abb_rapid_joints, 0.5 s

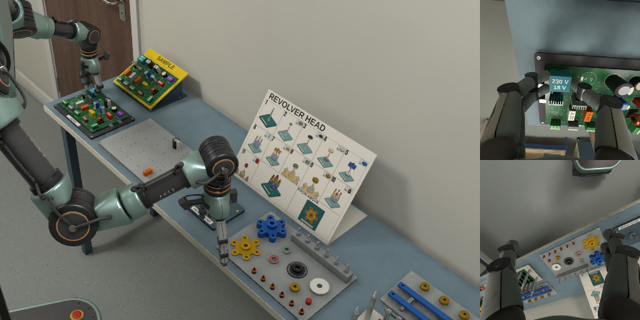R joints 21 21 93 21 -114 -89, 509 -358 243, 0 0 -100, 0 100 0, 126, tips 0 -75 146, 12 74 147, -12 74 147. L joints 6 45 41 51 -63 80, 330 652 29, -1 2 -100, 44 -90 -2, 29, tips 0 23 145, 12 -22 146, -12 -22 146. Torso joints 927. Base. Camera 229 -1244 1245, 27 72 -64, 95 -30 6
T_ROB_R: MoveAbsJ [21.4,21.0,92.7,21.5,-113.9,-88.9], vmax, fine, tool0;
T_ROB_R: g_MoveTo 126.1;
T_ROB_R: Set_thumb [0.0,-74.9,145.6];
T_ROB_R: Set_index [11.5,73.6,146.7];
T_ROB_R: Set_middle [-11.5,73.6,146.7];
T_ROB_L: MoveAbsJ [6.4,45.2,41.5,50.7,-63.0,80.0], vmax, fine, tool0;
T_ROB_L: g_MoveTo 28.6;
T_ROB_L: Set_thumb [0.0,23.4,145.3];
T_ROB_L: Set_index [11.5,-22.2,146.3];
T_ROB_L: Set_middle [-11.5,-22.4,146.1];
Set_torso [926.5];
Set_base [0.0,0.0,0.0];

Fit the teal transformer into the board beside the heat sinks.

T_ROB_L: MoveAbsJ [6.4,45.1,41.4,50.7,-63.0,80.0], vmax, fine, tool0;
T_ROB_L: g_MoveTo 37.1;
T_ROB_L: Set_thumb [0.0,27.2,145.6];
T_ROB_L: Set_index [11.5,-25.9,146.7];
T_ROB_L: Set_middle [-11.5,-26.3,146.3];
Set_base [-0.1,-0.2,0.0];
